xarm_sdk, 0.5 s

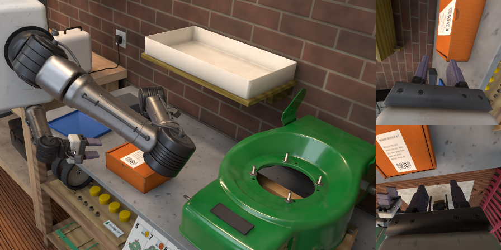R 377 -186 212, 0 0 -100, 25 -97 1, 50. L 267 18 110, 97 -9 -21, -21 2 -98, 40. Base. Camera -203 -1199 960, 51 71 -49, 83 -55 8
right.set_servo_cartesian([376.6, -186.4, 212.2, 179.7, -0.2, 14.3])
right.set_gripper_position(451)
left.set_servo_cartesian([267.1, 17.9, 109.8, -102.1, 0.1, -95.4])
left.set_gripper_position(363)
base.move(0.0, 0.0, 0.0)

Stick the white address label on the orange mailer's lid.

finish()
